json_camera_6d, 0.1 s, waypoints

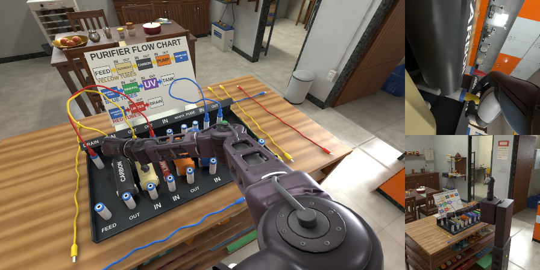R -328 34 694, -37 -25 89, -93 18 -33, 2, tips 12 28 90, 15 48 92, 5 37 53, -8 36 47, -18 35 43. Base. Head -41 46. Camera 616, 0 -70 -72
{"arm": {"position": [-0.328, 0.034, 0.694], "rotation": [0.075, 0.951, 0.301, -0.925, 0.179, -0.334], "gripper": 0.002, "thumb": [0.012, 0.028, 0.090], "index": [0.015, 0.048, 0.092], "middle": [0.005, 0.037, 0.053], "ring": [-0.008, 0.036, 0.047], "little": [-0.018, 0.035, 0.043]}, "base": [0.000, 0.000, 0.000], "head": [-0.710, 0.798]}

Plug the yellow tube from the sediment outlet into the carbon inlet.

{"arm": {"position": [-0.326, 0.038, 0.700], "rotation": [0.081, 0.953, 0.292, -0.929, 0.178, -0.324], "gripper": 0.000, "thumb": [0.017, 0.047, 0.079], "index": [0.020, 0.030, 0.079], "middle": [0.005, 0.037, 0.053], "ring": [-0.009, 0.035, 0.047], "little": [-0.018, 0.035, 0.042]}, "base": [0.000, -0.001, 0.000], "head": [-0.702, 0.800]}
